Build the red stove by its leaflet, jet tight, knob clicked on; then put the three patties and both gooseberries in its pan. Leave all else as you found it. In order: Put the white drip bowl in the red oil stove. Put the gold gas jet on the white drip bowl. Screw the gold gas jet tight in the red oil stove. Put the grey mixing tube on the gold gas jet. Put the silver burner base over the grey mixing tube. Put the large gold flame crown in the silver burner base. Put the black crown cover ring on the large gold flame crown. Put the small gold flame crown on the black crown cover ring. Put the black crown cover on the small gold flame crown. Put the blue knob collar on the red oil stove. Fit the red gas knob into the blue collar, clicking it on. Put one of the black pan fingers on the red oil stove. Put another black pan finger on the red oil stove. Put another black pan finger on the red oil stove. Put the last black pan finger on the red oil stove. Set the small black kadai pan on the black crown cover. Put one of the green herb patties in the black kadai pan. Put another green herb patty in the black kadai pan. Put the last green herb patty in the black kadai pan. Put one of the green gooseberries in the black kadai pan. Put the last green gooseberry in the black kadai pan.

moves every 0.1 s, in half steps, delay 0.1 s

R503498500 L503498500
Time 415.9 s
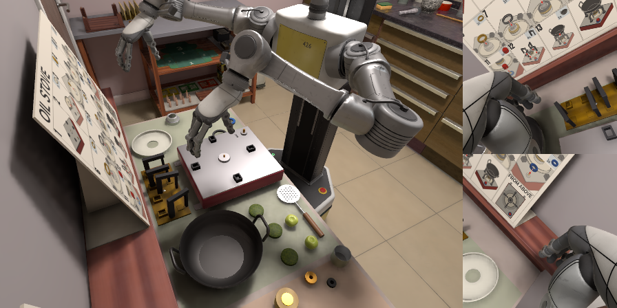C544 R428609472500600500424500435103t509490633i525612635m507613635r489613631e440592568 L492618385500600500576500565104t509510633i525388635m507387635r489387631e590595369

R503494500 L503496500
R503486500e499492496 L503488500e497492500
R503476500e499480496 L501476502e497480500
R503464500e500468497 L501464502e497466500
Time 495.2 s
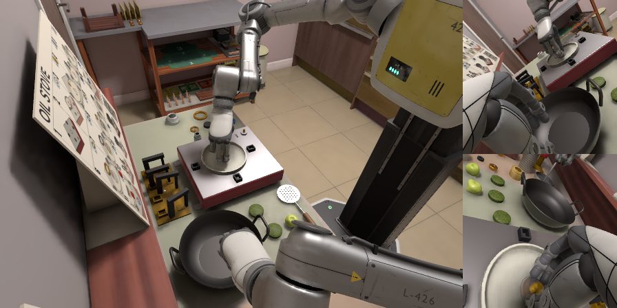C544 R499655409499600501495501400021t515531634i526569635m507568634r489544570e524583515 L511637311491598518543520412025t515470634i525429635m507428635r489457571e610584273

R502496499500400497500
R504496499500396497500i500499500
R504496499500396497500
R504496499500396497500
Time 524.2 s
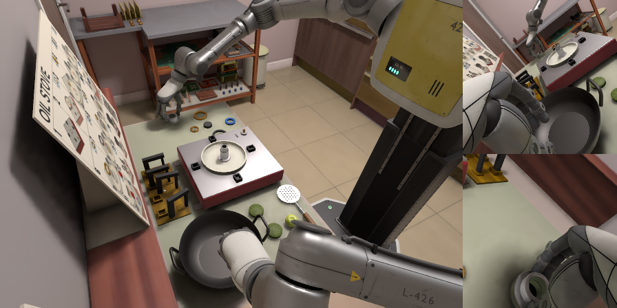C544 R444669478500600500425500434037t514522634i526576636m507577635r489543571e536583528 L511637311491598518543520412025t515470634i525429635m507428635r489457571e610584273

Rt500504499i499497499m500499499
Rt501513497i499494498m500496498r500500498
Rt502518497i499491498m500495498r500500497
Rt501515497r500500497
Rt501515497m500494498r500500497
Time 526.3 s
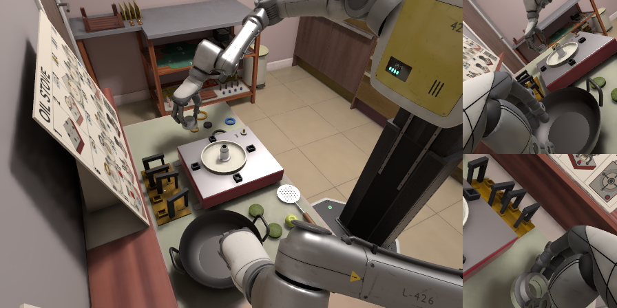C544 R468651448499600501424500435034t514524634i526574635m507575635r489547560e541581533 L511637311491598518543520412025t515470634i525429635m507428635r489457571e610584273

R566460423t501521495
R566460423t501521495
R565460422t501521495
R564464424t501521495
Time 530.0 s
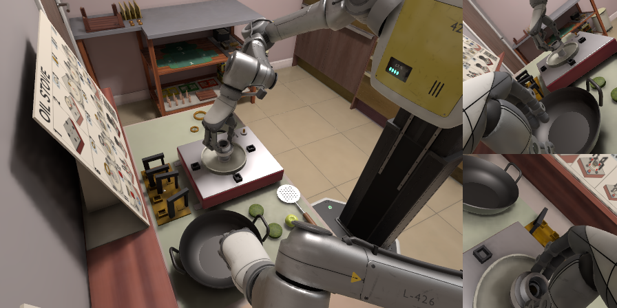C544 R498644408511599505425511435034t514524634i526574635m507575635r489547560e529600510 L511637311491598518543520412025t515470634i525429635m507428635r489457571e610584273

R507500505489500512500t500520495
R507500505488500513500t500520495
R507502505491500511500t500520495e517508514
R503506503t500520495
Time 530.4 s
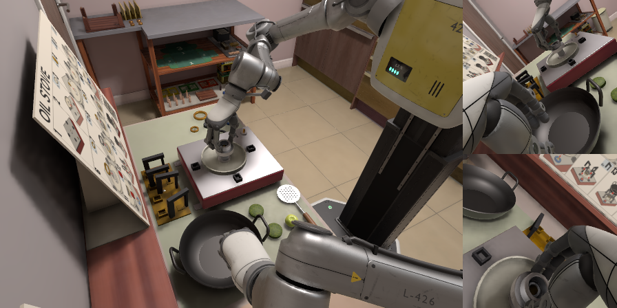C544 R499644409503600497425501434034t514524634i526574635m507575635r489547560e534602514 L511637311491598518543520412025t515470634i525429635m507428635r489457571e610584273

R500508500t500520495
R502508499t500520495
R502506499500492500500t500520495
R503504500500476500500t500520495
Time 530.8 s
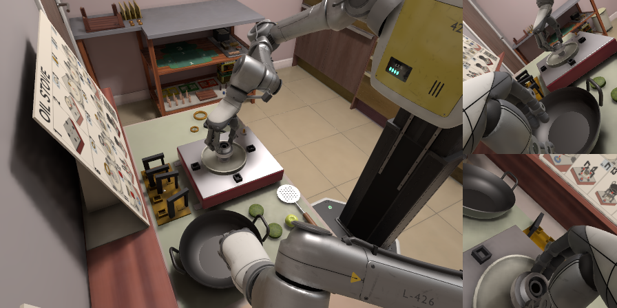C544 R499646409502600497425499434034t514524634i526574635m507575635r489547560e535603515 L511637311491598518543520412025t515470634i525429635m507428635r489457571e610584273

R501502502500466500500t500520495
R501500502500462500500t500520495
R502500499500460500500t500520495
R502498499499460498500t500520495
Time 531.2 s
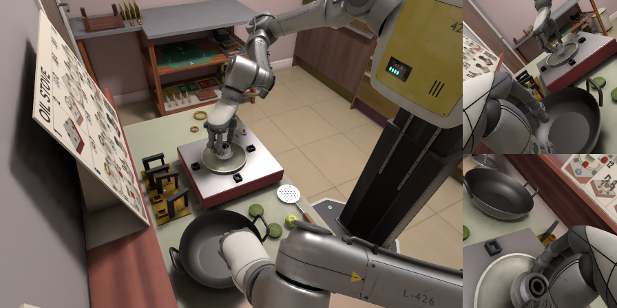C544 R499647409503600498444500417034t514524634i526574635m507575635r489547560e533597517 L511637311491598518543520412025t515470634i525429635m507428635r489457571e610584273

R503498500499460498500t500520495
R501496502500462500500t500520495
R501498502500462500500t500520495
R502498499500460500500t500520495
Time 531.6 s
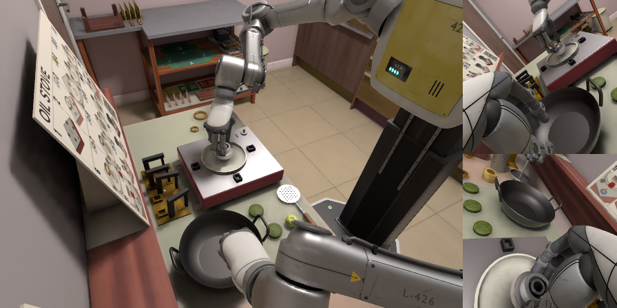C544 R499647409503600499473500404034t514524634i526574635m507575635r489547560e528586518 L511637311491598518543520412025t515470634i525429635m507428635r489457571e610584273

R503498500500460500500t500520495
R503498500499462498500t500520495
R503500500499466498500t500520495
R503504500500472500500t499520495
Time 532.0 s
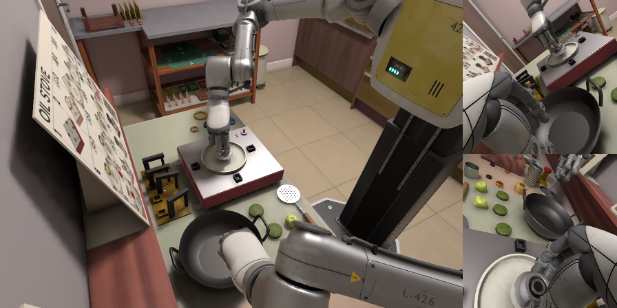C544 R499648409504600499498499400034t514524634i526574635m507575635r489547560e524580516 L511637311491598518543520412025t515470634i525429635m507428635r489457571e610584273

R502506499500482500500t499520495m500492498
R502508499t499520495
R503508500t499520495
R504508502t499520495m500492497
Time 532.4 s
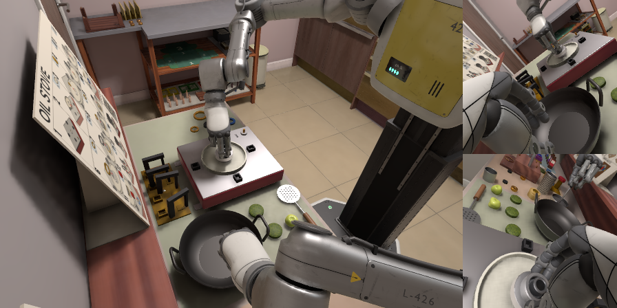C544 R499649408504600499509499400034t514524634i526574635m507575635r489547560e522579514 L511637311491598518543520412025t515470634i525429635m507428635r489457571e610584273

R501508502t499520495
R501506502t499520495
R503502500t499520495
Rt499520495
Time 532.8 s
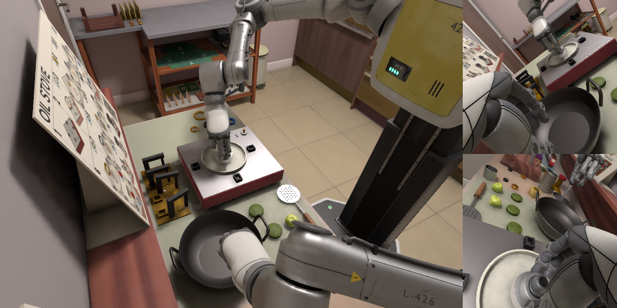C544 R499651409504600499508499400034t514524634i526574635m507575635r489547560e522580514 L511637311491598518543520412025t515470634i525429635m507428635r489457571e610584273

Rt499520495
Rt499520495
Rt499520495
Rt499510498i499494499m500496499
Rt500499500i500499500m500499500
Ri500501500m500501500
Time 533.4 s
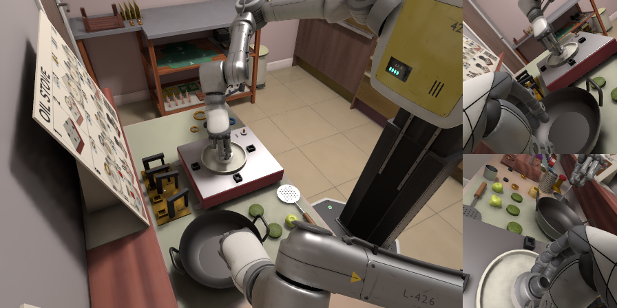C544 R499651409504600499508499400035t514524634i526574636m507575635r489547560e522580514 L511637311491598518543520412025t515470634i525429635m507428635r489457571e610584273

hold
R503494500t500501500i500501500m500501500
R503484500t500499500i500501500m500501500
R500466506t499496500i500505500m500505500
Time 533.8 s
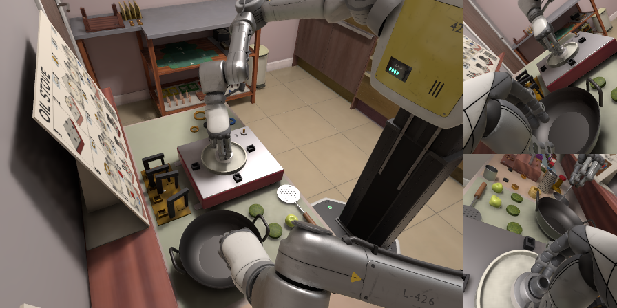C544 R499651409504600499509499400038t514522634i526576636m507577635r489547560e522580514 L511637311491598518543520412025t515470634i525429635m507428635r489457571e610584273

R496448514501502502500t499492500i500510500m500508500r500498505
R489446536501506502500t498490500i500512500m500511500
R479462562500510500500t498490500i500512500m500511500r500499506
R473484583500512500500t499493500i500508500m500509500r500499506
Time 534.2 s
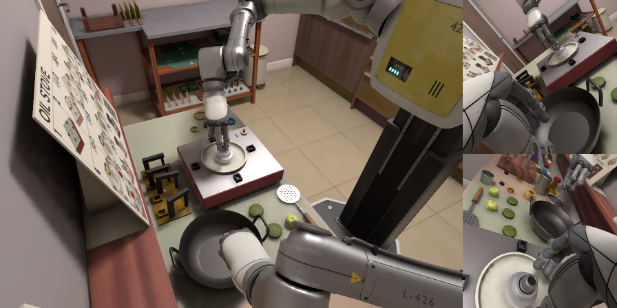C544 R497641414503600500506500400057t512513634i526587636m507587635r489545565e523573517 L511637311491598519543520412025t515470634i525429635m507428635r489457571e610584273

R470506591500514500500
R465520595501514502500r500499504
R464526596501514502500e531472537
R464530599501514502500e530474532
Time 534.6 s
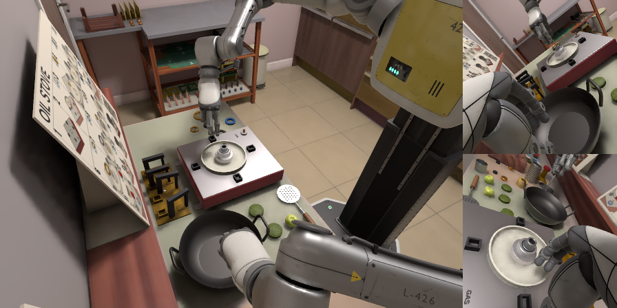C544 R490643434503600499496499400069t512508634i526593636m507594635r489544571e531565528 L511637311491598518543520412025t515470634i525429635m507428635r489457571e610584273

R465532601501516502500e525476526
R466532599501516502500e526486525
R465530598501516502500e522492520
R465528598501514502500
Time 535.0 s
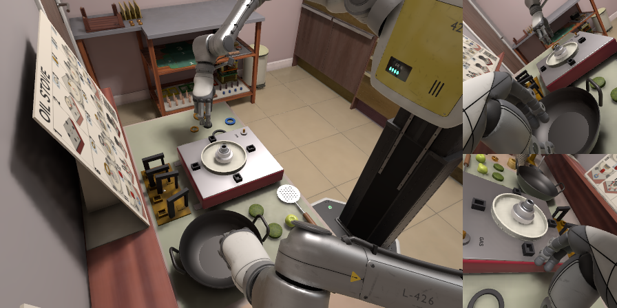C544 R482650455502600499484499401069t512508634i526593636m507594635r489544571e537559535 L511637311491598518543520412025t515470634i525429635m507428635r489457571e610584273

R466530599501514502500
R465528598503516503500
R467528597503516503500
R472524581501512502500
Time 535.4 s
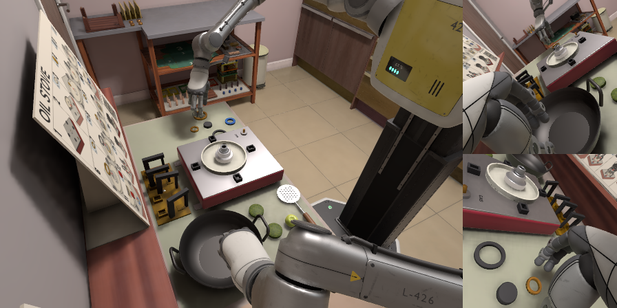C544 R475657476501600499473499404069t512508634i526593636m507594635r489544571e542559538 L511637311491598518543520412025t515470634i525429635m507428635r489457571e610584273

R481516558501508502500
R490510535501506502500
hold
hold
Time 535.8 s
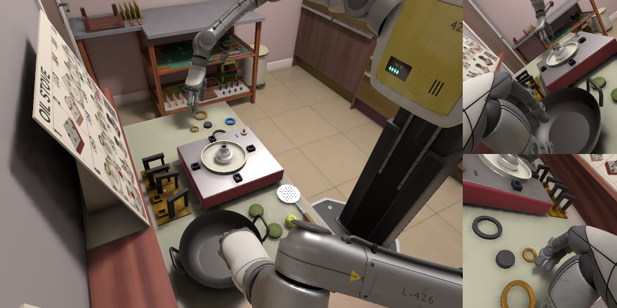C544 R471661487500600499468499405069t512508634i526593636m507594635r489544571e544562539 L511637311491598518543520412025t515470634i525429635m507428635r489457571e610584273

hold
hold
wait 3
R503496497
hold
